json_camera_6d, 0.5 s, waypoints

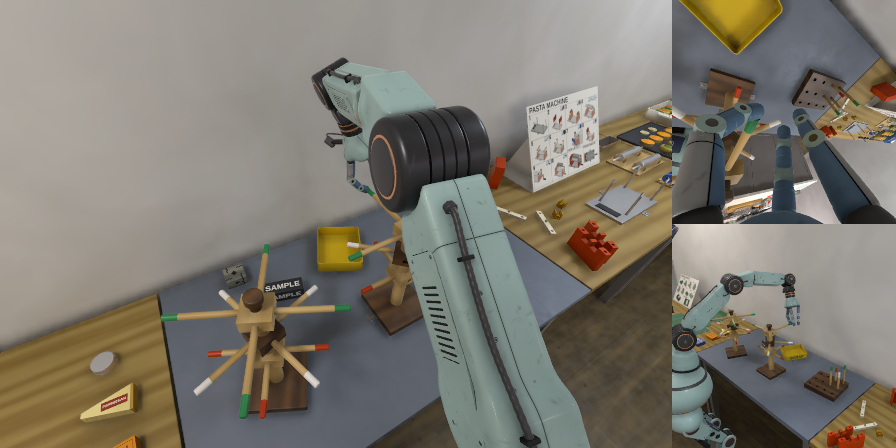R 100 -110 775, 40 64 66, 81 -58 7, 31, tips 0 -34 147, 14 13 156, -15 8 156. Base. Head -29 42. Camera 730, 0 -74 -67
{"arm": {"position": [0.100, -0.110, 0.775], "rotation": [-0.423, -0.511, 0.748, 0.813, -0.578, 0.065], "gripper": 0.031, "thumb": [0.000, -0.034, 0.147], "index": [0.014, 0.013, 0.156], "middle": [-0.015, 0.008, 0.156]}, "base": [0.000, 0.000, 0.000], "head": [-0.499, 0.738]}

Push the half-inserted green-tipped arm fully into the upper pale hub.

{"arm": {"position": [0.106, -0.100, 0.763], "rotation": [-0.422, -0.512, 0.748, 0.812, -0.580, 0.061], "gripper": 0.030, "thumb": [0.000, -0.034, 0.147], "index": [0.014, 0.013, 0.156], "middle": [-0.014, 0.008, 0.156]}, "base": [0.000, 0.000, 0.001], "head": [-0.496, 0.738]}
